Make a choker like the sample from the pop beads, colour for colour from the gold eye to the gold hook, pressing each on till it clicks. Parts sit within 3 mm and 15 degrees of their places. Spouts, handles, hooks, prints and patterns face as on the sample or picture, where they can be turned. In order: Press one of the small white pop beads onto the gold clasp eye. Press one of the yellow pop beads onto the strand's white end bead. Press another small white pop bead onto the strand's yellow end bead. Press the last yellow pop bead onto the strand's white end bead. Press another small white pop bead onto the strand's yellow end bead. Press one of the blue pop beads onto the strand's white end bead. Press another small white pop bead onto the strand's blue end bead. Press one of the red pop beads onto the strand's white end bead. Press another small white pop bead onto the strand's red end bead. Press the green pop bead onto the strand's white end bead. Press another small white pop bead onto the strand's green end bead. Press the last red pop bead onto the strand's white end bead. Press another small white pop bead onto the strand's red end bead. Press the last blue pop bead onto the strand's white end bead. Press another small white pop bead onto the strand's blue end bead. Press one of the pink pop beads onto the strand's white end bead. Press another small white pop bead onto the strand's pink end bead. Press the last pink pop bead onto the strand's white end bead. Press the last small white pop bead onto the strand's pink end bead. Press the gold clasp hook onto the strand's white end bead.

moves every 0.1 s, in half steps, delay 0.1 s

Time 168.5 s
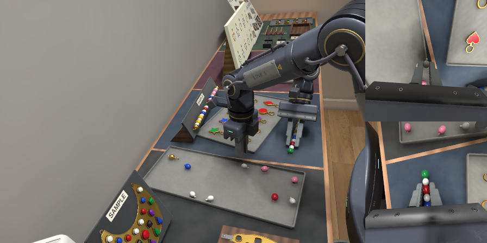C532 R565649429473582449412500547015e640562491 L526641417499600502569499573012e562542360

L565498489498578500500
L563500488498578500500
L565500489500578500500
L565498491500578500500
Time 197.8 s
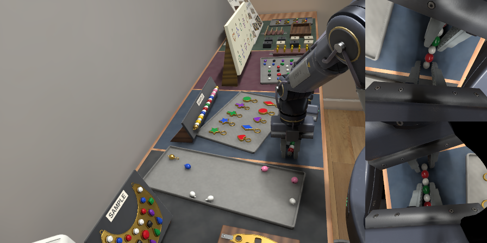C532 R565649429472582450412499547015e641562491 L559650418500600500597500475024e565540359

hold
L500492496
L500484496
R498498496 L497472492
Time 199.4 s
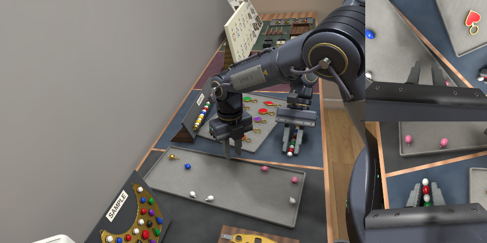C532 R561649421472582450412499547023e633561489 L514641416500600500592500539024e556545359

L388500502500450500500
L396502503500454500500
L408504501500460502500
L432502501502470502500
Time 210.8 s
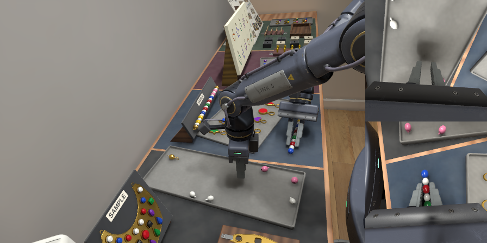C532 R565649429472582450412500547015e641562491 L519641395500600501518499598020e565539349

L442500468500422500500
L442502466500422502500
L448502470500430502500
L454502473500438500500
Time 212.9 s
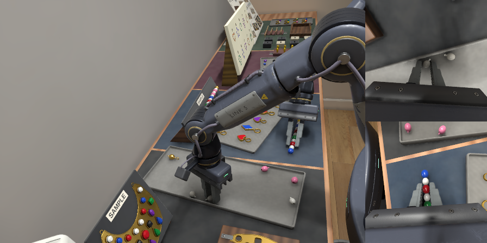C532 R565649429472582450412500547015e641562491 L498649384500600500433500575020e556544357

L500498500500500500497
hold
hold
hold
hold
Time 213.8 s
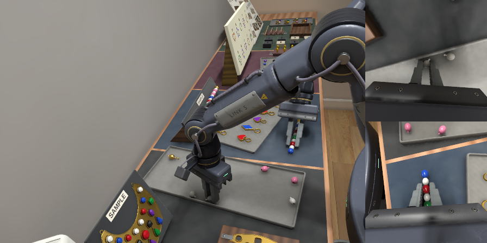C532 R565649429473582450412500547015e641562491 L498649384500600500433500575014e556544357

L500500498
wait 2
L502492500
L502484500
L502476498500502502500
L502472498500504502500
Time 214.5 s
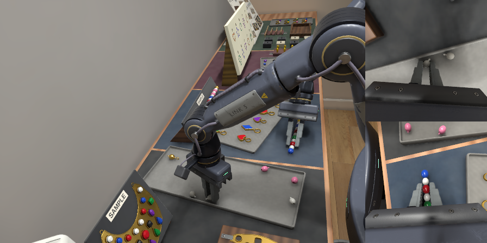C532 R565649429473582450412500547015e641562491 L498648384500600500433500575014e556544357

L506476502500514500500
L510484507500526500500
L515494509500538500500
L517500511500542500500
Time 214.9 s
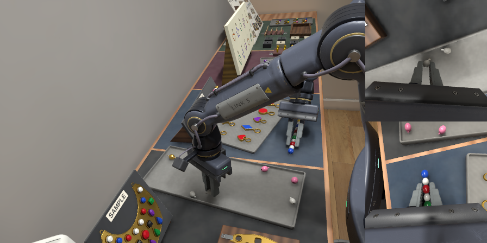C532 R565649429473582450412500547015e641562491 L499644384500600500441500581014e558542355

L515508509500538500500
L510516507500528500500
L506522502
L504524500500506500500
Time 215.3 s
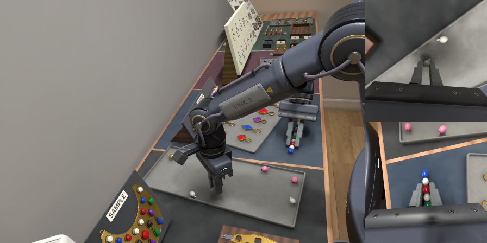C532 R565649429473582450412500547015e641562491 L502645387499600500463500593014e558542354

L502518498
L502510498500500500508
hold
hold
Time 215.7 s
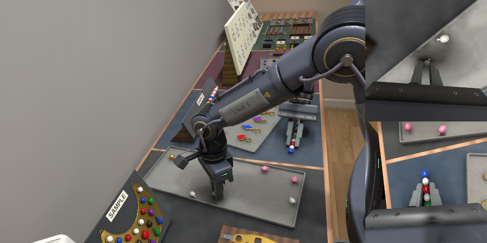C532 R565649429473582450412500547015e641562491 L502649387500600500466500594014e557543355

hold
hold
hold
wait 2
L502490500
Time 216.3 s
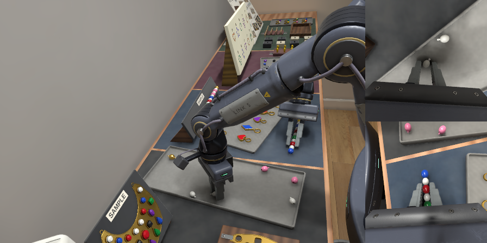C532 R565649429472582450412500547015e641562491 L502649387500600500466500594022e557543355

L502482500
L500468498500502500500
L500462498500506498500
L500468498500516498500
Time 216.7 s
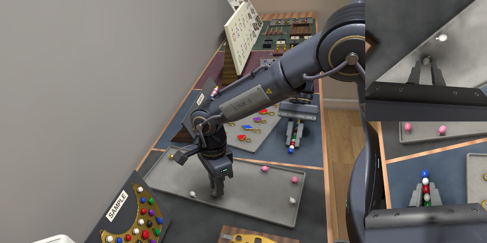C532 R565649429473582450412500547015e641562491 L502645387500600500466500594022e558542354

L502482498500528496500
L500494496500542494500
L500500496500550494500
L500502496500552494500
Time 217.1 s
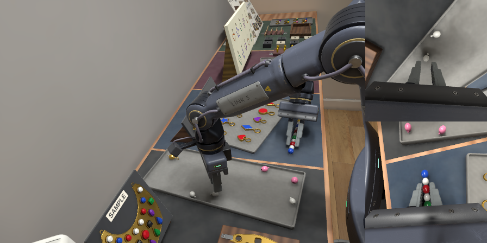C532 R565649429473582450412500547015e641562491 L502642386503600500488501599022e558542351

L500502498500546494500
L500502498500530496500
L502502498500516498500
hold
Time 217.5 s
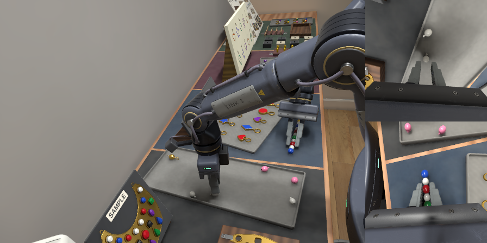C532 R565649429473582450412500547015e641562491 L502642386506600499516500599022e555544350

hold
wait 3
L502506498
L500516498
L500526498500498500500
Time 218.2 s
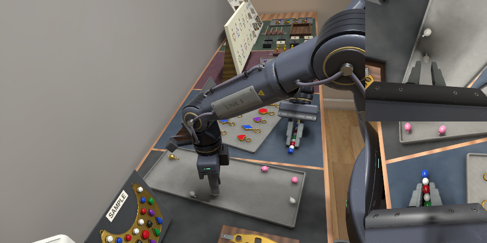C532 R565649429472582450412500547015e641562491 L502643386506600499517500598022e555544350

L502530500
L502526498500498500500
L500516498
hold
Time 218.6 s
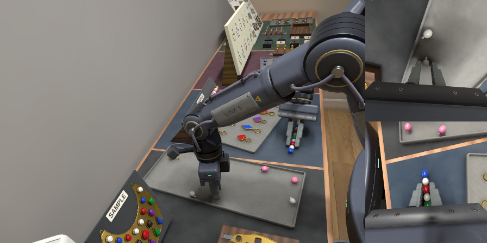C532 R565649429473582450412500547015e641562491 L502648386507600499516500599022e553545352

L502500500
hold
L502498500502500500478
hold
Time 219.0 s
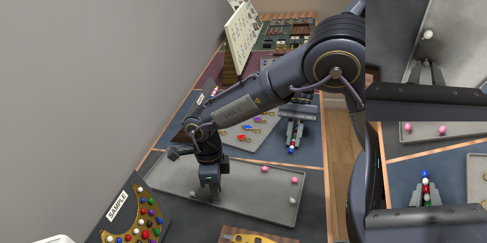C532 R565649429472582450412500547015e641562491 L502649386507600499516500599022e552545352

hold
hold
hold
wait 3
L500490498
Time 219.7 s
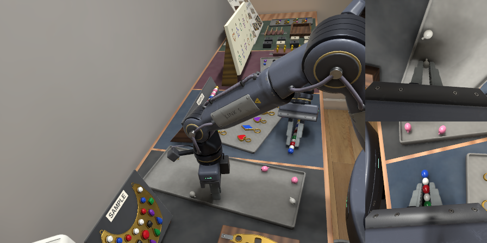C532 R565649429473582450412500547015e641562491 L502649386507600499516499599012e552545352

L502480498
L504468500500502500500
L508462503500506500500
L522468508500520500500
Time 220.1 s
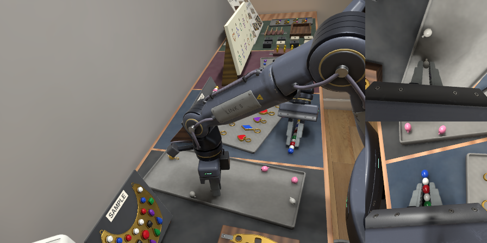C532 R565649429473582450412500547015e641562491 L502645386507600499517499599012e554544351

L539480515502538500500
L558492526504558502500
L570496531504570502500
L580498536504576502500
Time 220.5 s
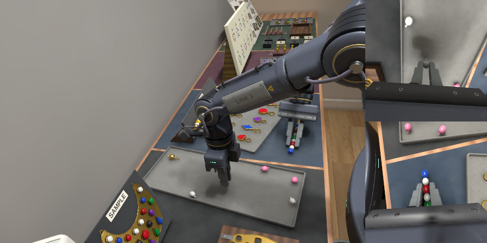C532 R565649429473582450412500547015e641562491 L511641390505600499546498589012e558542348

L580498536504576500500
L580500534504578500500
L578500534504576502500
L580500536504578502500
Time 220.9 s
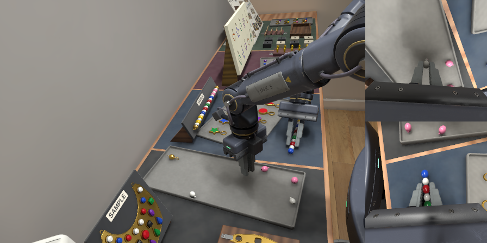C532 R565649429473582450412500547015e641562491 L526641398504600499585497552012e562540345

L580498536504578502500
L578498534502578502500
L578498536502578502500
L578500536502576502500
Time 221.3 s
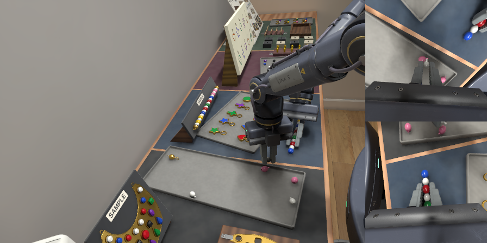C532 R565649429473582450412500547015e641562491 L542641406501600499600499499012e564538345

L572504531502568502500e509498521
L556514526500552500500e506502528
L540526525500534500500e497506536
L525534520500516500500
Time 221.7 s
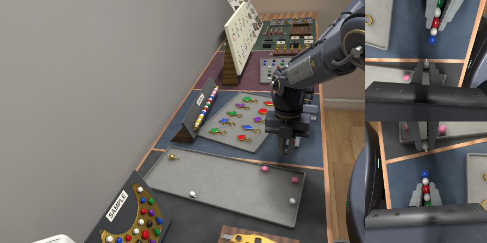C532 R565649429472582450412500547015e641562491 L555643412500600500590500457012e566538349

L515534515502506500500
L507526509
L504514504
hold
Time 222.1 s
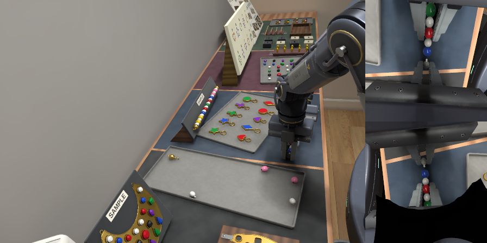C532 R565649429472582450412500547015e641562491 L558650416500600500588500452012e564540356

hold
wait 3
L502500500500502500500
L504502504
L504502506
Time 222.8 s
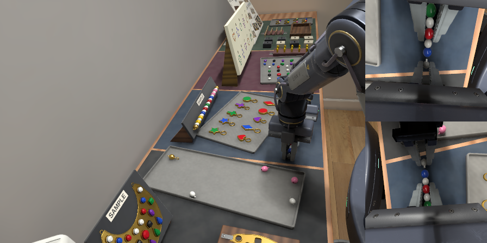C532 R565649429472582450412500547015e641562491 L558650416500600500588500452012e564540356

L504500506
L506498506
L508498507
R498500494 L507498509
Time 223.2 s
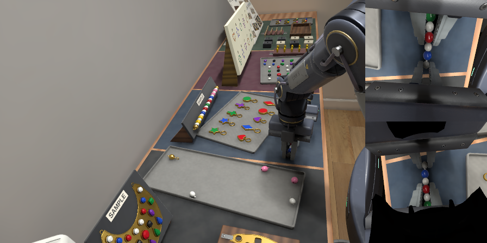C532 R565649429472582450412500547015e641562491 L559650417500600500588500452012e564541358

R497500490 L505498508
R495500486 L507498513
R493500483 L509498515
R491500479 L511498519
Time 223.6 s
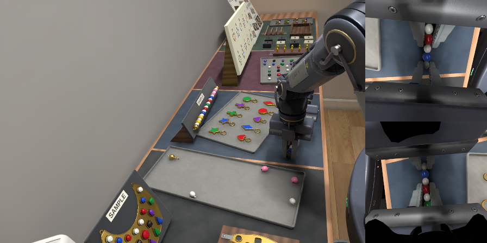C532 R565649429473583451412500548015e640562491 L559650418500600498588500452012e564541359

R490502475 L512498523506502498500
hold
L512496523
hold
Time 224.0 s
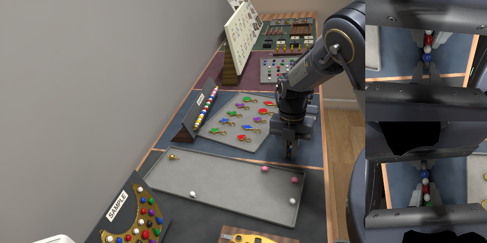C532 R565649429474584452412500548015e639561490 L559650418499600496588499452012e564541360

hold
R488500473 L514496525
R486500471 L516496529
hold
R488500471
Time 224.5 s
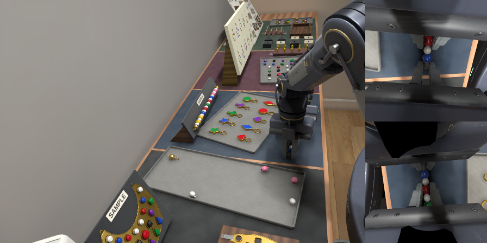C532 R565649429474584452412500548015e639561489 L559650418499600495588499452013e564541361

hold
hold
hold
R493500483 L509496515
R499498490 L506498506
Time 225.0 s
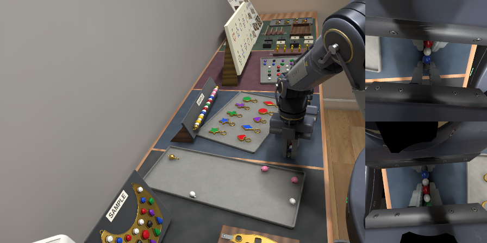C532 R565649428474584452412500548015e639560489 L559650419499600496588499452012e564541361

R500498494 L504498502
R502500498 L502498498
L500498498
hold
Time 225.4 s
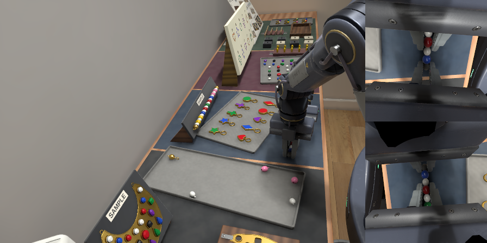C532 R565649429473582450412500548015e640562491 L560650419500600500587500451012e564541359

L500498496
hold
R502500500
hold
R502500500
R500498498
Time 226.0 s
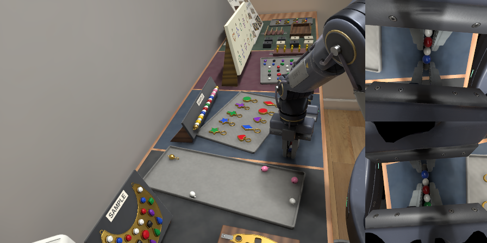C532 R565649428472582449412500547015e640562491 L560650419500600500587500451012e564541359

hold
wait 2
R502500500500500500510 L500500498500500500511
R502500500500500500508
hold
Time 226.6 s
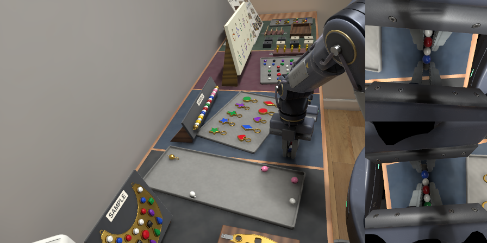C532 R565649428473582450412500547015e640562491 L559650419500600500587500451012e564541359

hold
hold
hold
hold
L500490496
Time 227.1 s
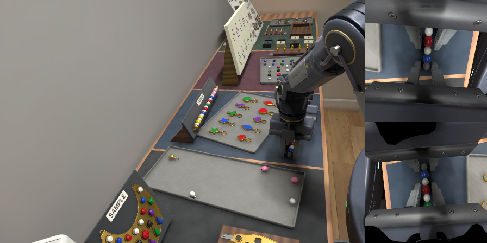C532 R565649429473582450412500547023e640562491 L559650418500600500587500451023e564541359

R502500500 L499480492
R500500498 L493468485
R499498492 L489460481500502500500
R491498481 L478464476500508500500
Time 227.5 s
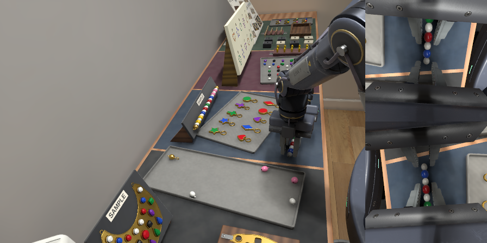C532 R565649429473582450412500547023e640562491 L558646417500600500587500451023e565540355

R488498473 L464476471500516500500
R484498469 L444490466500528500500
R486498471 L430498463500536502500
R490500477 L427502461500538502500
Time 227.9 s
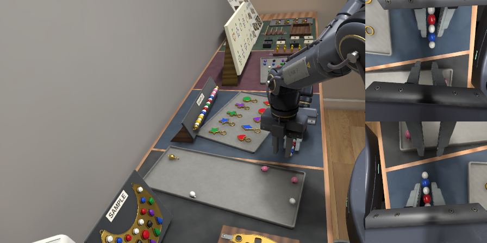C532 R562649424473582450412500547023e636561490 L550642411500600500580500439023e564539348

R495500486 L432502463500536502500
L454502475500526502500
L475500486500514502500
L492500495500506500500
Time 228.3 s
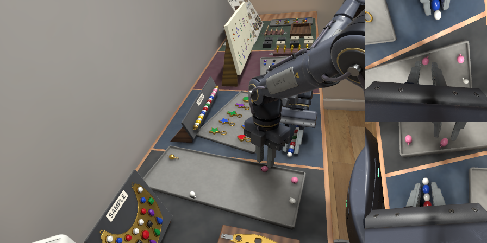C532 R561649421473582450412500547023e633561488 L538642405499600501564501424023e560540343

L498498498500502500500
hold
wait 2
L502508498
L502516498
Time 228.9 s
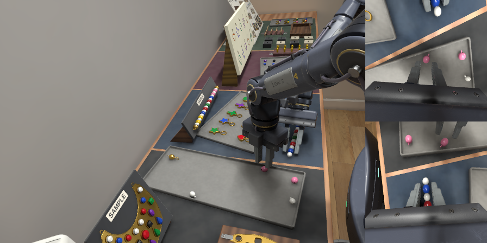C532 R561649421473582450412500547023e633561488 L537642404499600500563501423023e560540342

R500498498 L502528498
L500532500500498500500
L502526500
L502514498
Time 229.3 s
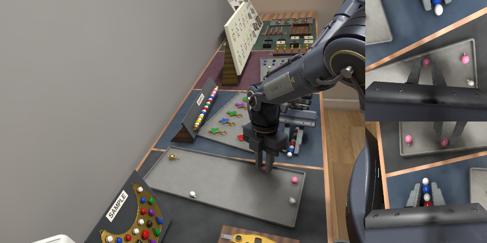C532 R561649421473582450412500547023e633561488 L537647404499600500564501423023e558541345

L502506498
hold
hold
R502500498500500500477 L500498500500500500477
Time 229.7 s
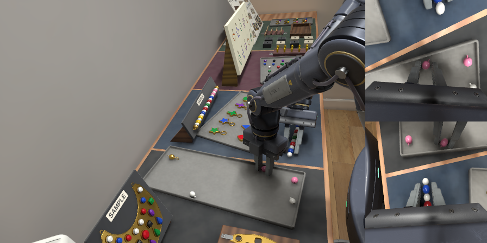C532 R561649421473582450412500547023e633561488 L537649404499600500564501423023e557542346

hold
L502498498
hold
hold
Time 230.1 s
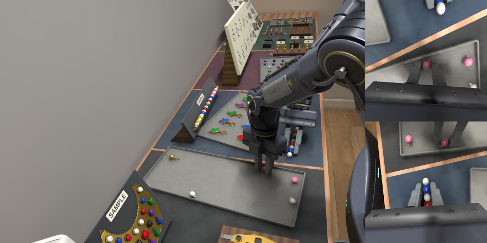C532 R561649421473582450412500547015e632561488 L537649404499600500564500423023e557542346

hold
hold
hold
hold
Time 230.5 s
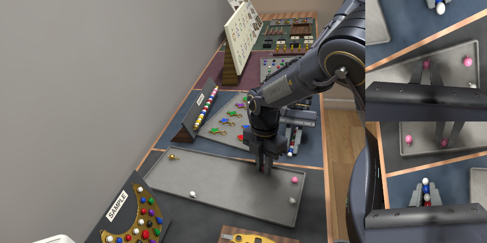C532 R561649421473582450412500547015e632561488 L537649404499600500564500423015e557542346

hold
R502498502 L500490500
R504498506 L502480500
R509498513 L504468500500498500500
R513500519 L508464501500494500500
R515500521 L521468510502480500500
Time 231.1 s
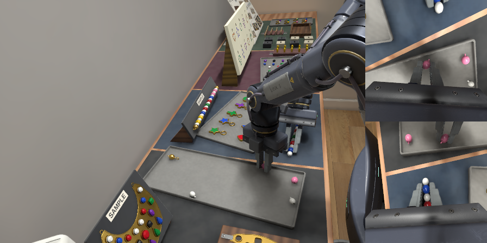C532 R562649422473582450412500547015e634561489 L537646405499600500564500423015e559541344

R513500521 L537480519502464500500
R513500521 L554492528500448498500
R511500519 L566498535500436498500
R509500513 L572500537502430498500
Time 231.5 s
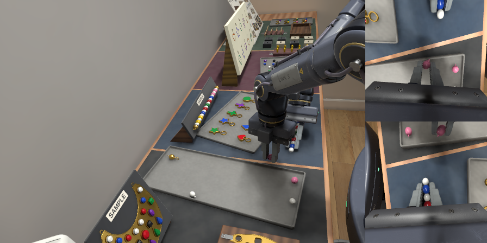C532 R564649427473582449412500547015e639562490 L544641408500600501580501440015e562539345

R506500506 L568504535502434498500
L554514530502448498500
L538526527500466498500
R500500500 L525534520
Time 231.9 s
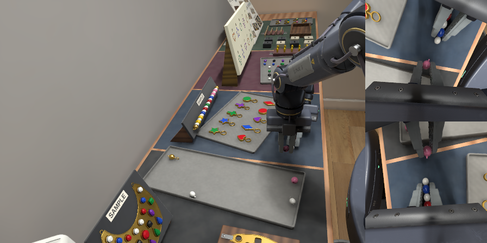C532 R565649429473582449412500547015e641562491 L557643416500600502598500480015e566538352

L513534515500494500500
L507526509
L504514504502500500500
L502506500
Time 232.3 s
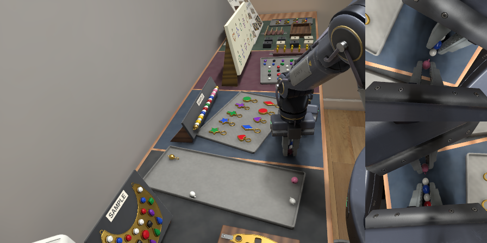C532 R565649429473582449412500547015e641562491 L560649419500600501599500488015e566540359

hold
hold
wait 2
L504498500
L506498502
